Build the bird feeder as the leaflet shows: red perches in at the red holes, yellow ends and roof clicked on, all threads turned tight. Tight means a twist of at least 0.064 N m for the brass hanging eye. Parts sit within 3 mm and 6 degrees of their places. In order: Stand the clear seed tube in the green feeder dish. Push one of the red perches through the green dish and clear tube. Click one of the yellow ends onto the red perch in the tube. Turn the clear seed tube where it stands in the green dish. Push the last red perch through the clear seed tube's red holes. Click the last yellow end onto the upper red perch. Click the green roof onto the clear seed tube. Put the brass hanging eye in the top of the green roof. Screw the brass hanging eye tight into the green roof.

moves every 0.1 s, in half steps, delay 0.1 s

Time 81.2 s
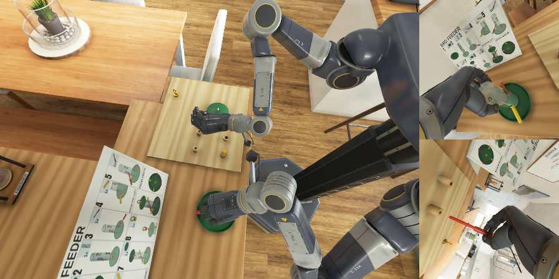C566 R493663349445534576419500442008t516532624i521556626m504556625r487549621l473551609e539596387 L510664269501600500599499514055t515489624i521420625m504419625r488426622l472424609e570658219

Lt500506500i500493500m500493500r500486500l501488500
Lt500504500i500494500l501490500
Ll501494500
Ll501499500
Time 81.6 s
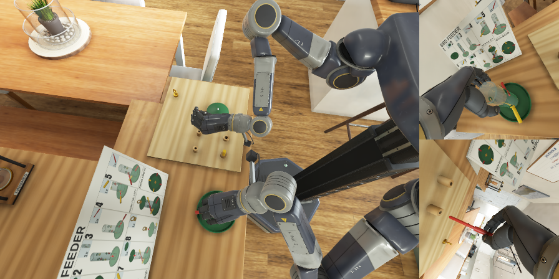C566 R493663349445534576419500442008t516532624i521556626m504556625r487549621l473551609e539596387 L510664269501600500599499514067t515495624i521413625m504412625r488412622l473412609e570658219

R502498500498502500500 Ll500499500
R500496500487506494500 Ll500497499
R500496502476510486500i500492498m500499500
R499494504470512486500
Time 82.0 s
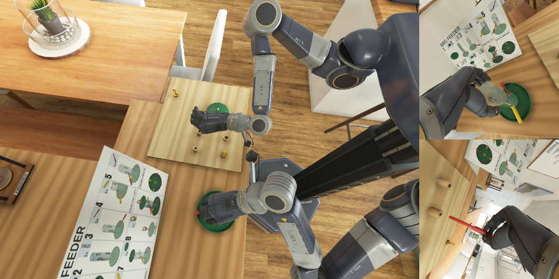C566 R493663349449541575417499445008t516532624i521556626m504556625r487549621l473551609e539596388 L510664269501600500599499514068t515495624i521412625m504412625r488411622l473410609e570658219

R499494504470512486500
R500494502470512486500e517494535
R500494502470512486500 L504494501t500494500i500504500m500504500r500504500l500505501
R500494502470512486500 L503466505500502502500t500487500i500512500m500512500r500511500l500514501
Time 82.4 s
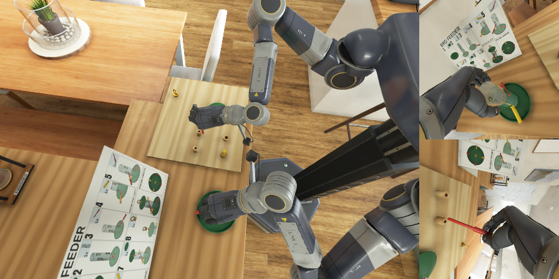C566 R493663349460561569412497452008t516532624i522555626m504557626r487549621l473551609e543595396 L510664269501600500599499514068t515495624i521412625m504412625r488411622l473409608e570658219

R497494504470512486500 L506442513495504503500t500487500m500512500r500511500e465458503
R499496506470512486500 L512450532489512507500t500489500i500512500m500512500r500512500l500511500e462440497
R499496506470512486500 L517468551482520510500t501500500i500501500m500501500l500503500e464430495
R499496504470512484500 L520480559478522511500t500496500i500503500m500501500r500507500l500504500e464424499
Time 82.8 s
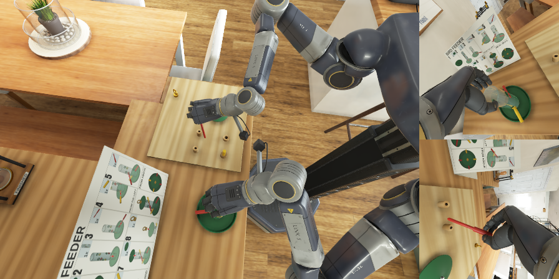C566 R493663350476581553407497463008t516532624i522555626m504557626r487549621l473551609e547597405 L512654274497600494600504507041t515481624i521425626m504425625r488424622l473424609e564650219

R499496504472512484500 L521484564478524513500t500499500i500504500m500504500l500502500e463420507
R499496504472512486500 L522488562478524513500t500491500r500505500l500504500e466420515
R499496504470512486500 L520492559478524513500t500496500i500506500m500506500l500504500e468434528
R499498504470512486500 L520498557478524511500t500496500i500504500m500504500e468456538
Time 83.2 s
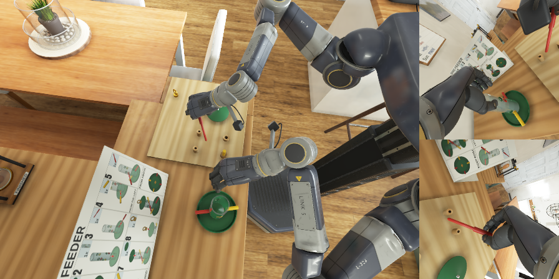C566 R493663350491593534404501472008t516532624i522555626m504557626r487549621l473551609e551600411 L516651287484596478598513488034t515478624i521429626m504429626r488430622l473428610e555632220

R499498504470512486500 L521504553478524511500i500502500m500501500
R499496504470512486500e515524522 L519510551478524513500t500494499i500503499m500502499
R499496504470512486500 L517518549478524513500t500499500i500502500m500501500
R499498504470512486500 L518528545478524511500t500495499i500504499m500503499
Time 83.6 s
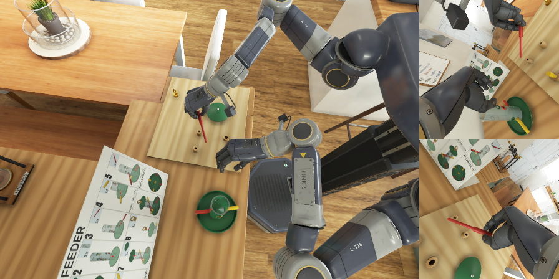C566 R493663350503599515402506479008t516532624i522555626m504557626r487549621l473551609e555605417 L518652298472590467594518470028t515475624i521432625m504431625r488432622l473430610e549624230

R499500506472512486500 L518534541476524511500t500500501i500499500m501500500
R499500504472512486500 L517542539478524513500t500501500
R501500504470512486500e512528512 L515548536478524513500m500499501
R501500504470512486500 L515550534478524513500t500501500
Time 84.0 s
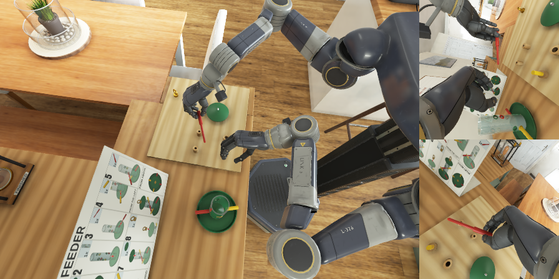C566 R492663350516598488402514487008t516532624i522555626m504557626r487549621l473551609e559612422 L522661308455578458583519447025t515473624i521433625m505432625r488432622l473430610e546623240

R500498502472512486500 L515552534478524511500
R502500500483508492500 L516554532478522511500e492506541
L516554532478522513500e492504543
L516554532478524513500e496508546
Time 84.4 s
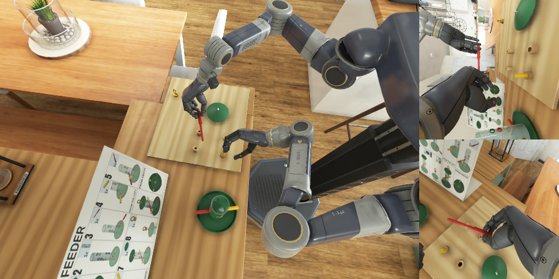C566 R492663350522593471403521491008t516532624i522555626m504557626r487549621l473551609e562618424 L524671315442567454572516432026t515474624i521433625m504432626r488432622l473430610e544624249

R502498498 L516554532478524511500e499522538
L516552532478524511500e503528539
L514552532478524511500e502518541
L514552532478524513500
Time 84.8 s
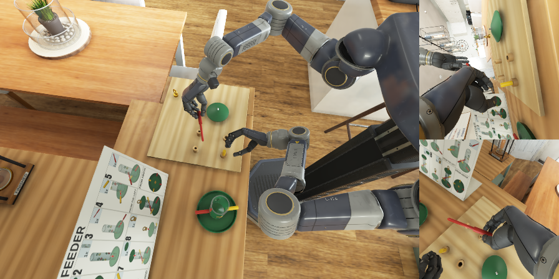C566 R492663350522593471403520491008t516532624i522555626m504557626r487549621l473551609e562618424 L526684324426551456555507416026t515474624i521433625m504432626r488432622l473430610e543629260

L514550528480522511500
L510530518487514506500
hold
hold
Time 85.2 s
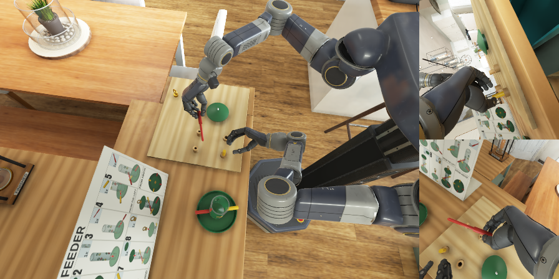C566 R492663350522593471403520491008t516532624i522555626m504557626r487549621l473551609e562618424 L528692330417540461543500410026t515474624i521433625m504432626r488432622l473430610e544632268

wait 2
R502498498
R503498496
L503498496
hold
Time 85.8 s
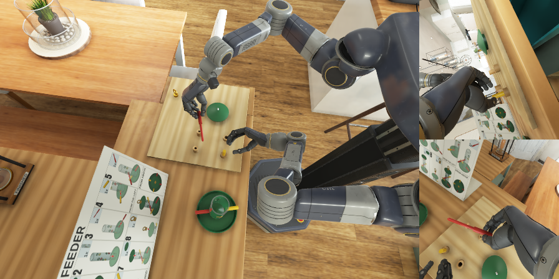C566 R492663350522593471403520491008t516532624i522555626m504557626r487549621l473551609e562618424 L528692329418541461543500410026t515474624i521433625m504432626r488432622l473430610e544632268

R503498496
hold
L502500498
L495504495
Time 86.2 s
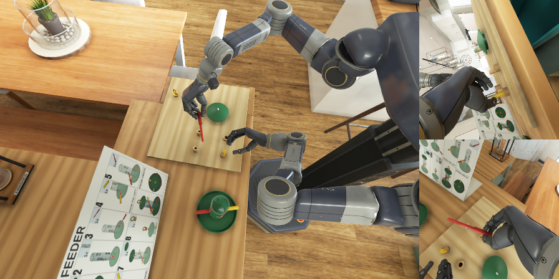C566 R492663350522593471403520491008t516532624i522555626m504557626r487549621l473551609e562618424 L528692329418541461543500410026t515474624i521433625m504432626r488432622l473430610e544632268

L480510487
L470514484
R502498498 L468514483e497492479
L476510486e498494486
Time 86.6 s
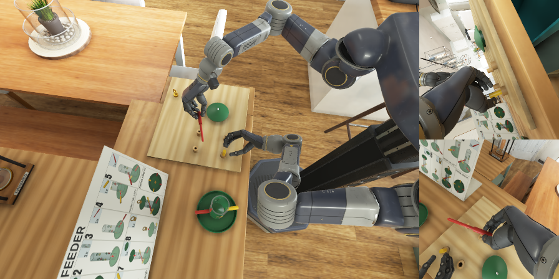C566 R492663350522593471403520491008t516532624i522555626m504557626r487549621l473551609e562618424 L524694327418541461543500410026t515474624i521433625m504432626r488432622l473430610e544632265

L491504493e499496494
hold
hold
Lt500495500i500504500m500506499r500506500l500505500
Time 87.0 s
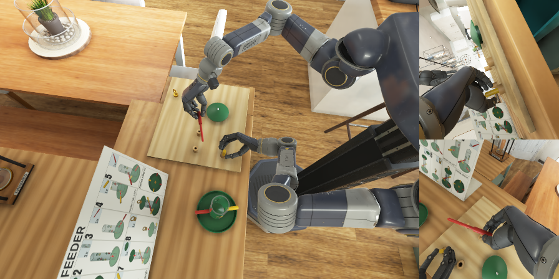C566 R492663350522593471403520491008t516532624i522555626m504557626r487549621l473551609e562618424 L520695326418541461543500410026t515474624i521433625m504432626r488432622l473430610e544631264

hold
Lm500506500r500506500l500505500
Lt500496500i500504500m500505500r500506500l500506500
Lt500496500i500504500m500504500r500506500l500506500
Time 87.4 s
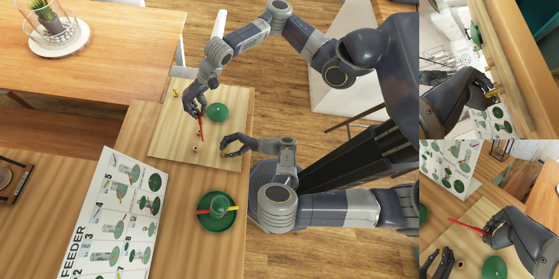C566 R492663350522593471403520491008t516532624i522555626m504557626r487549621l473551609e562618424 L520695326418541461543500410017t515469624i521436625m504438625r488438622l473435610e544631264

Lt500496500i500504500m500505500r500506500l500506500
Lt500496500i500504500m500505500r500506499l500506500
Lt500501500i500504500m501500500r500506499l500506500
Li500504500m500499499l500505500
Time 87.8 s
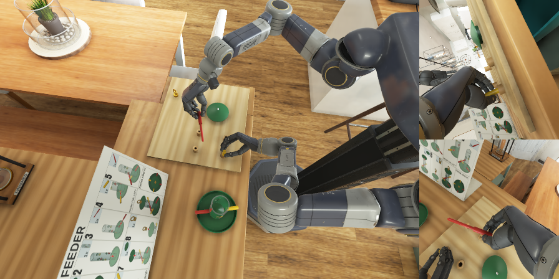C566 R492663350522593471403520491008t516532624i522555626m504557626r487549621l473551609e562618424 L520695326418541461543500410010t515467625i521440625m504442626r488445622l472442610e544631264

Lt500496499i500500499m500502499r500501500l500502499
Lt500490498i500501499m500504499
Lt501489497i500502499
Lm500504499
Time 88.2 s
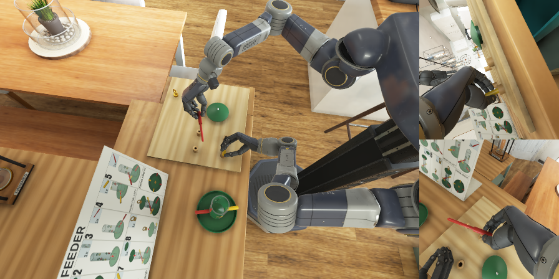C566 R492663350522593471403520491008t516532624i522555626m504557626r487549621l473551609e562618424 L520695326418541461543500410009t515466625i521441625m504442625r488448621l472446609e544631264

Lt501492498i500504499
Lt500493498m500505498
hold
hold
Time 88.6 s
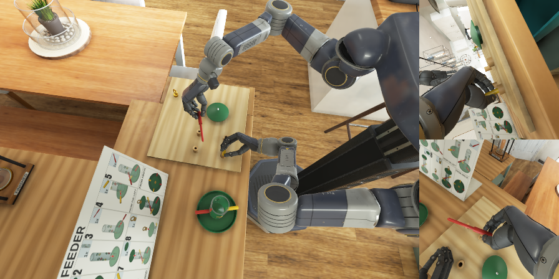C566 R492663350522593471403520491008t516532624i522555626m504557626r487549621l473551609e562618424 L520695326418541461543500410008t515465624i521442625m504442626r487448621l472446609e544631264

L500478498
L500456498
L502448498
L503448496502498500500e495468489
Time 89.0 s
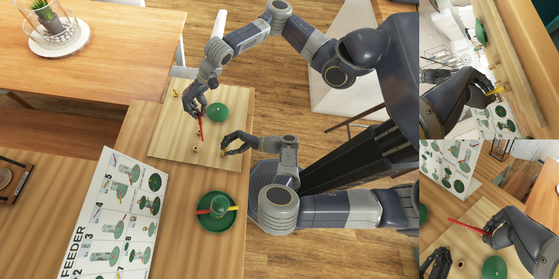C566 R492663350522593471403520491008t516532624i522555626m504557626r487549621l473551609e562618424 L520689326418541461543500410008t515465624i521442625m504443626r487448621l472446609e543628262

L500436486511492493500e496460471
L498422473520484485500e499462447
Re496500497 L496416469525480483500e502466440
L497416467525480483500e504470440
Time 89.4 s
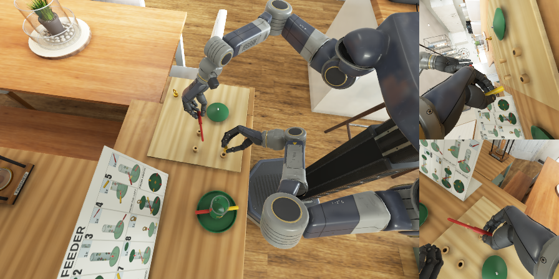C566 R492663350522593471403520491008t516532624i522555626m504557626r487549621l473551609e562618424 L520677323423549459549504413008t515465624i521442625m504443626r487448621l472446609e543620255

L499418467525480481500
L497424465525480481500e514474445
L496432459523480483500
R505498493 L495440451523480483500
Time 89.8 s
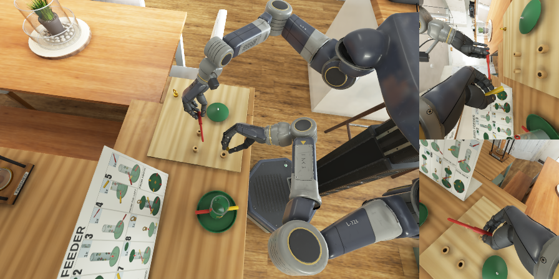C566 R493663350522593471403520491008t516532624i522555626m504557626r487549621l473551609e562619424 L519658315439569460564513425008t515465624i521442625m504443626r487448621l472446609e545614242

R516510460e482494485 L494452443525480483500
R527524425500502500500e467494473 L495464435525480483500
R533530412502504500500 L494476424525480481500
R533530412 L493486420525480481500
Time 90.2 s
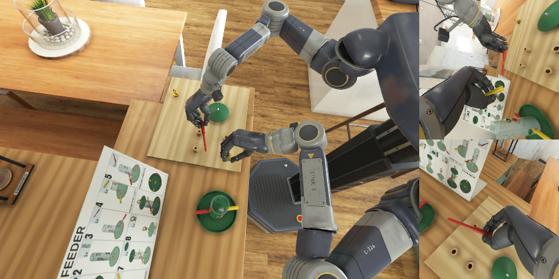C566 R496667339522593471402521492008t515532624i522555626m504557626r487549621l473551609e559618422 L518649302456583467577516438008t515465624i521442625m504443626r487448621l472446609e550613227

R533530412500502500500 L492492416523480483500e556526419
R532530414500504500500e455506449 L492496414523480483500e566528420
R530528417e455506443 L494498414525480481500
R525528423500502500500e461510446 L494498414525480481500t501493498i499503499m501505497
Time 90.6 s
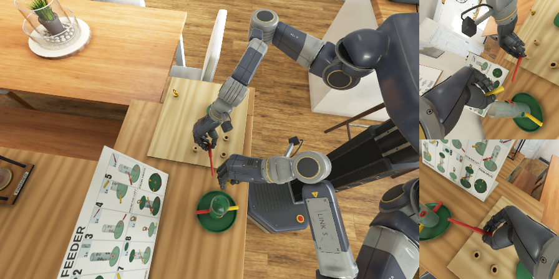C566 R503674320521593471402521494008t515532624i522555626m504557626r487549621l473551609e549619412 L517648283473594478588515454008t515465624i521442625m504443626r487448621l472446609e563619208

R517528434e465512445 L492498412523480481500
R509524447 L492500412523480483500
R506514469 L494502416523480483500
L493506420523482481500
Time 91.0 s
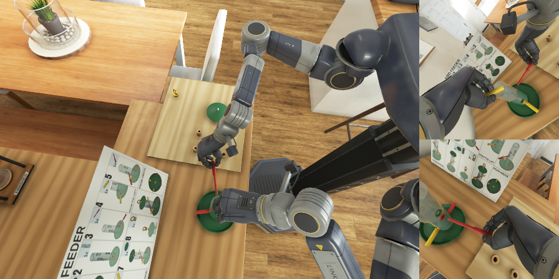C566 R506680306522593471402521495008t515532624i522555626m504557626r487549621l473551609e541622400 L515648264489599493595509470008t516466625i521442625m505444625r487448621l472446609e579628196

L494518426523482481500e551536483
L495528433523480483500e546534488
L494540439523480483500e539538495
L495552447525480481500e532542500
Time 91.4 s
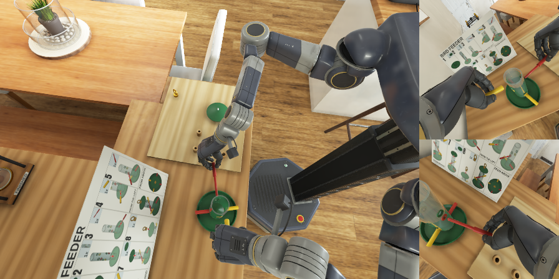C566 R506680305521593470402521495008t515532624i522555626m504557626r487549621l473551609e541622399 L514653248503599511599499486008t516466625i520442625m505444625r487448621l472446609e591636192

L496564453523480481500t499492498m500503499e527544506
L496572457523480483500e527546510
L497574461523480483500e524544514
L499570464523482483500e518540515
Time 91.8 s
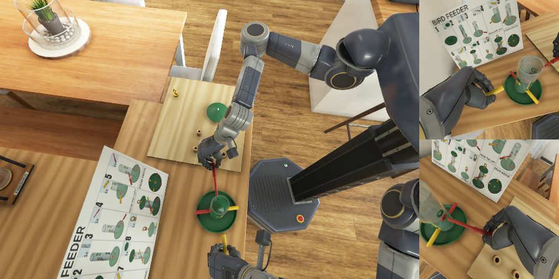C566 R506680305521593470402521495008t515532624i522555626m504557626r487549621l473551609e541622399 L513666239512595529599488498008t516466625i520442625m504443625r487448621l472446609e598646193

L501542478514488490500e509522509
L501512494
hold
hold
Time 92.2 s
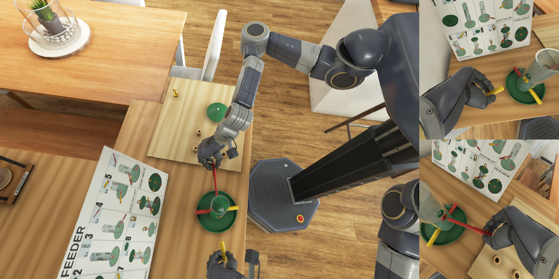C566 R506680305521593471402521495008t515532624i522555626m504557626r487549621l473551609e541622399 L513676234517590541598479505008t516466625i520442625m504443625r487448621l472446609e601652195

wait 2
R502500502 L502498502
R501500504 L501498504
R501498504
hold
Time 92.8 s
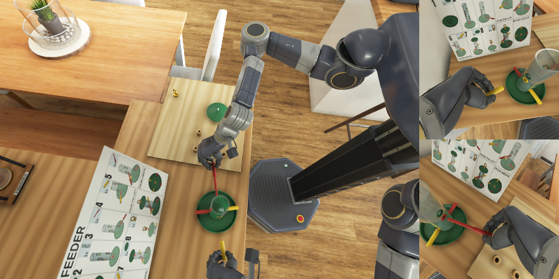C566 R506680306521593471402521495008t515532624i522555626m504557626r487549621l473551609e541622399 L513676235517590540598479505008t516466625i520442625m504443625r487448621l472446609e601651195

Lt498493497m500504498
hold
R501500496
R500500486
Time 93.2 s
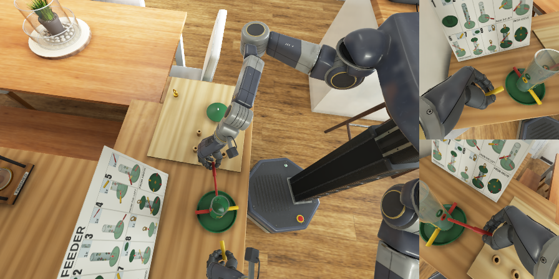C566 R506680306521593470402521495008t515532624i522555626m504557626r487549621l473551609e541622399 L513676235517590540598479505008t515466624i520442625m504443625r487448621l472446609e601651195

R503500478
R503498476
R503498482
R503498492
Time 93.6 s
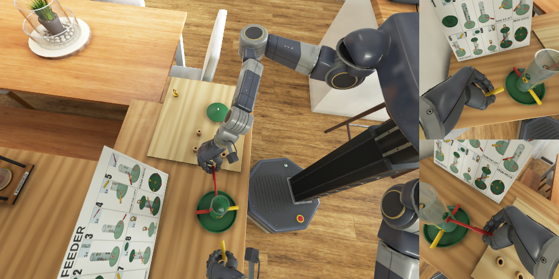C566 R506680301522593471402521495008t515532624i522555626m504557626r487549621l473551609e539623395 L513676235517590540598479505008t515466624i520442625m504443625r487448621l472446609e601651195

hold
R502498502500498500500
R502500502
hold
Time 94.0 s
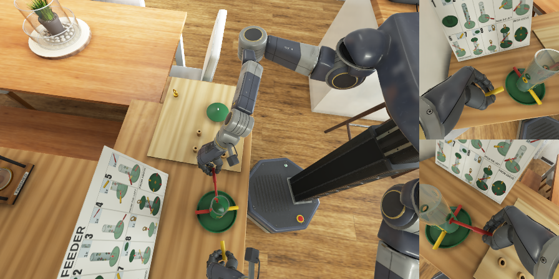C566 R506680300522593471402521495008t515532624i522555626m504557626r487549621l473551609e539623394 L513676235517590540598479505008t515466624i520442625m504443625r487448621l472446609e601651195

R503498494 L503500508502502500500
R503498482 L501506524504504501500
R504498474 L499510534506504501500
R504498470e488494470 L501512536506504499500
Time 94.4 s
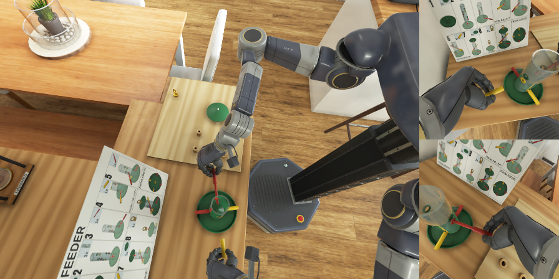C566 R506680298522593471402521494008t515532624i522555626m504557626r487549621l473551609e538623393 L513676237517589541598480503008t515466624i520442625m504443625r487448621l472446609e601652196

R507498467 L501512536506504499500
R507498467 L499510536506504501500
R507500467 L500508528506502501500
R507500467
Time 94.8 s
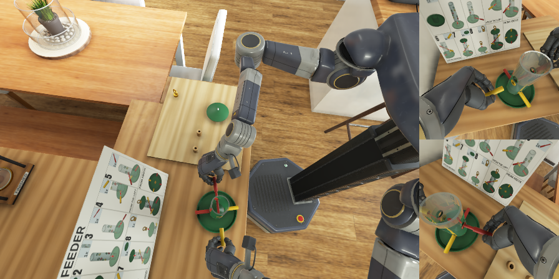C566 R507680291522593471402521494008t515532624i522555626m504557626r487549621l473551609e535622386 L513679245519587545598479499008t515466624i520442625m504443625r487448621l472446609e599656198

R504498474 Lt500493498
hold
R502498500
hold
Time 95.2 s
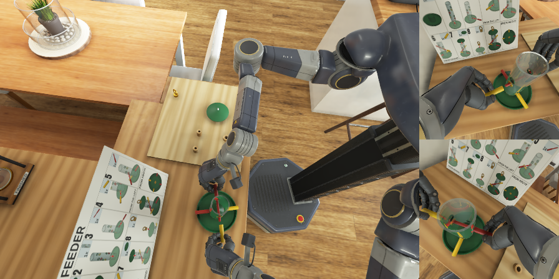C566 R508680285522593471402521494008t515532624i522555626m504557626r487549621l473551609e534623380 L512680247519587546598479499008t515466624i520442625m504443625r487448621l472446609e599657199

hold
hold
L501500504500498500500
L499502508500496500500
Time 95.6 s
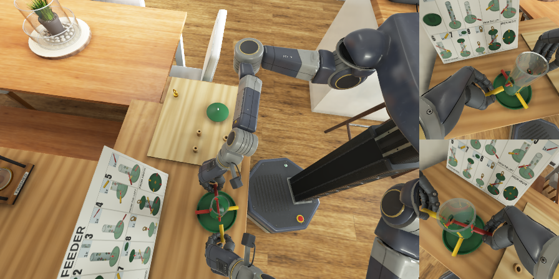C566 R508680285522593471402521494008t515532624i522555626m504557626r487549621l473551609e534623380 L512680247519587546598479499008t515466624i520442625m504444625r487448621l472446609e599657199

L500500512
L500498514
L500498514
L500500512e496496499
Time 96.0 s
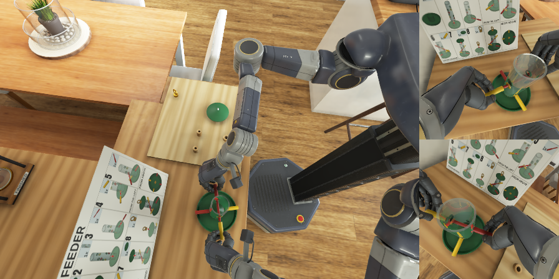C566 R508680285522593471402521494008t515532624i522555626m504557626r487549621l473551609e534623380 L512680249518587547598479501008t515466624i520442625m504444625r487448621l472446609e598657199

L501498508e496496497
Le496498499
hold
hold
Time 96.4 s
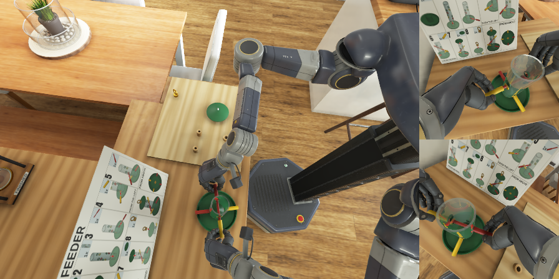C566 R508680285522593471402521494008t515532624i522555626m504557626r487549621l473551609e534623380 L512680250518587547598479501008t515466624i520442625m504444625r487448621l472446609e598656199

L502500502
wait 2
L503500505
hold
L502500502
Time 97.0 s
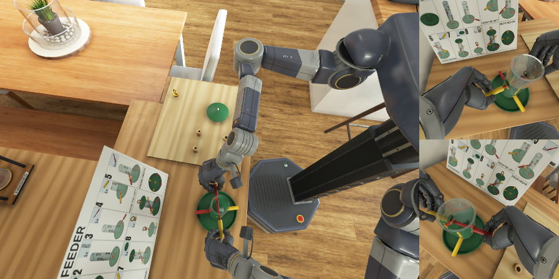C566 R508680285522593471402521494008t515532624i522555626m504557626r487549621l473551609e534623380 L512680250518587547598479501008t515466624i520442625m504444625r487448621l472446609e598657199

hold
L502498502
R502498500t503512497i499491496m500497499 L501498504502498500500t500489497i500505498m500505498
R503498496t503515496i499489496 L503498508502496500500t500486496i500506498m500506498
L505498511502494500500t501485496
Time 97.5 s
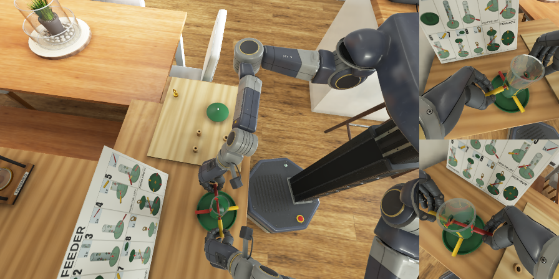C566 R508680285522593471402521494008t515533624i521555626m504557626r487549621l473551609e534623380 L512680250518586548598479502008t515466624i520442625m504444625r487448621l472446609e598657199

Rm500496498r500499500l500499500 L505500511502492500500
R504500499t504515496i498488495 L503500510502494500500t502486496
hold
hold
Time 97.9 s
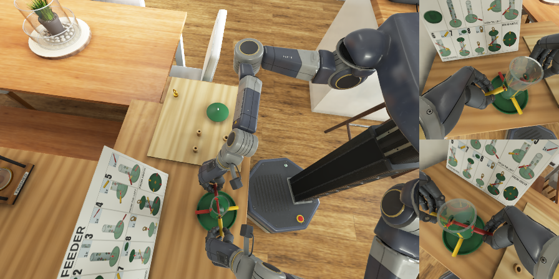C566 R507680285522593471402521494007t514533624i521555626m503557626r487549622l472551609e534623380 L512680251515586549598479506007t514465624i521442625m504443626r487448621l472446609e599658200

hold
R505498493t506518494i500487495m501495498 L505498509496498499500t503483494i500507497m501508496
R506498489t506519494 L505496511492494499500i500508497
Rm501494498 L504496513492494499500t504482494m501509496r500501500
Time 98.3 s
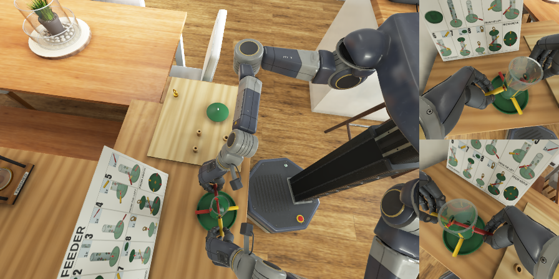C566 R508680284522593471402521495007t514533625i521554626m504557626r487548621l472550609e534623380 L512680252515587547597479508007t514465624i521443624m504443625r487448621l472446609e599658200

R505498493i499486494 L504496515492494501500
Rm500494497 L504496513494496501500
hold
hold
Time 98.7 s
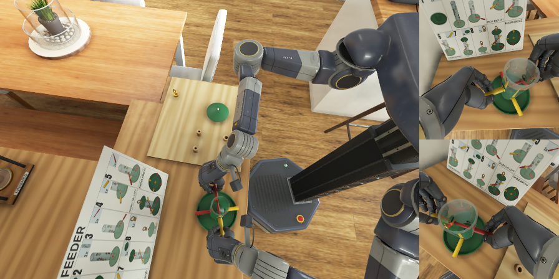C566 R507680284522593471402521495007t514534625i521554626m504557626r487548621l472550609e534623379 L512680252513589543597480513007t514465624i521443624m504443625r487448621l472446609e597657199

hold
R502498502t507515495i499488495m501496498e500494502 L502500502t504486495i500505498m500508496
R501498508t507513496i499490496 L503500496500500500500t504488497i500504499
Rt505511497i499491497 Lt504490497i500503499m500507497
R501500506502502500500t503510497i499491497m500497499 L502500498498500500500t502491498m501506498
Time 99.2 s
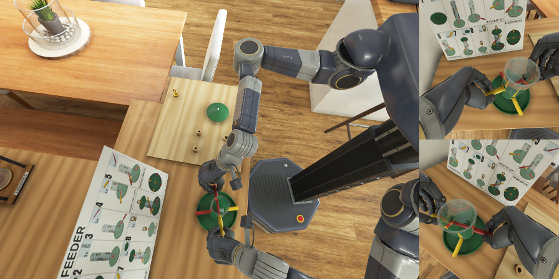C566 R507680284522593471402521494007t515533625i521554626m504557626r487548621l472550609e534622380 L512680252513589544597480513007t515465624i521443625m504443625r487449621l472446609e598657199

Rt502509497i499492497 Lt501492498i500503499
Rt502508498 Lt500493498m501505498
Ri500493498 L502498500i500502500
R502500502i500494498m500498499 L500498502t500493498
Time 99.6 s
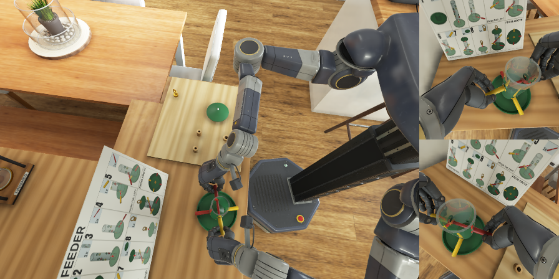C566 R507680285522593471402521495008t516532625i521554626m504557626r487548621l472550609e534622379 L513680252513589543597480513008t516466625i522442625m504443626r487449621l472446609e598657199

Rt501506498i500496498m500499499 L498500502t500495499i499501500m500504499
R502500500t500502499i499499499m500499499 Lt500498500i500501500m500501500
Rt500499500i499501500m500501500r500501500l500501500 Lt500501500i500499500m500499500r500499500l500499500
Rt500498500i499502500m500502500r500503500l500503500 L502498502t500502500i501498500m500498500r500497500l500498500
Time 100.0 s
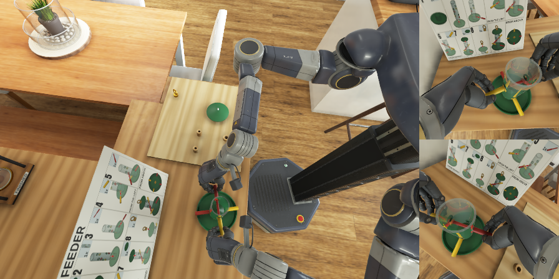C566 R507680285522593471402521495009t516532625i521555626m504557626r487548621l472550609e534622379 L512680252513589543597480513009t516466625i521442625m504443626r487449621l472446609e597656199

Rt500497500i500503500m500504500r500504500l500504500 Lt500503499i500496499m500497499r500496500l500496500
Rt500496500i500504500m500505500r500505500l500505500 Lt500504500i500495500m500496500r500495500l500495500
Rt500493500i500511500m500508500r500515500l499513500 Lt500506499i500493500m500492499r500490500l500489500
Rt500498500r500513500l500511500 Lt500504500i500496501r500489500
